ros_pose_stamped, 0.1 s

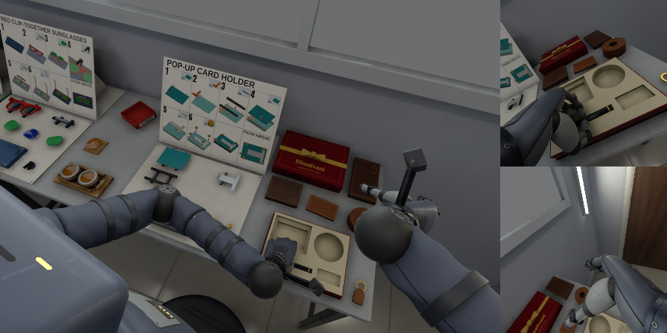R 499 -326 324, 69 26 -68, 26 -96 -11, 96, tips 15 -12 123, 21 106 124, 4 106 125, -13 107 122, -28 104 102. L 378 -200 23, 3 -21 -98, -99 -14 0, 1, tips 19 -34 106, 20 -56 108, 6 -44 65, -10 -42 57, -22 -41 52. Base. Camera 134 -165 785, 53 22 -82, 44 -90 4
right_pose: {position: {x: 0.4990, y: -0.3258, z: 0.3243}, orientation: {x: -0.911, y: -0.097, z: -0.387, w: 0.102}}
right_gripper: {position: 0.0960}
right_thumb: {thumb_x: 0.0149, thumb_y: -0.0120, thumb_z: 0.1231}
right_index: {index_x: 0.0211, index_y: 0.1056, index_z: 0.1242}
right_middle: {middle_x: 0.0039, middle_y: 0.1063, middle_z: 0.1253}
right_ring: {ring_x: -0.0126, ring_y: 0.1067, ring_z: 0.1216}
right_little: {little_x: -0.0281, little_y: 0.1044, little_z: 0.1022}
left_pose: {position: {x: 0.3778, y: -0.2002, z: 0.0232}, orientation: {x: 0.751, y: -0.651, z: 0.083, w: 0.071}}
left_gripper: {position: 0.0007}
left_thumb: {thumb_x: 0.0186, thumb_y: -0.0345, thumb_z: 0.1064}
left_index: {index_x: 0.0196, index_y: -0.0560, index_z: 0.1083}
left_middle: {middle_x: 0.0065, middle_y: -0.0444, middle_z: 0.0647}
left_ring: {ring_x: -0.0102, ring_y: -0.0424, ring_z: 0.0572}
left_little: {little_x: -0.0220, little_y: -0.0412, little_z: 0.0519}
base: {forward: 0.0000, left: 0.0000, turn_left: 0.000}

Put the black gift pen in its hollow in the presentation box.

right_pose: {position: {x: 0.4991, y: -0.3255, z: 0.3243}, orientation: {x: -0.911, y: -0.097, z: -0.387, w: 0.102}}
left_pose: {position: {x: 0.3778, y: -0.2002, z: 0.0233}, orientation: {x: 0.751, y: -0.651, z: 0.083, w: 0.071}}
left_gripper: {position: 0.0089}
left_thumb: {thumb_x: 0.0186, thumb_y: -0.0285, thumb_z: 0.1064}
left_index: {index_x: 0.0196, index_y: -0.0630, index_z: 0.1084}
left_middle: {middle_x: 0.0065, middle_y: -0.0444, middle_z: 0.0657}
left_ring: {ring_x: -0.0104, ring_y: -0.0418, ring_z: 0.0579}
left_little: {little_x: -0.0220, little_y: -0.0412, little_z: 0.0529}
base: {forward: 0.0001, left: 0.0000, turn_left: 0.000}
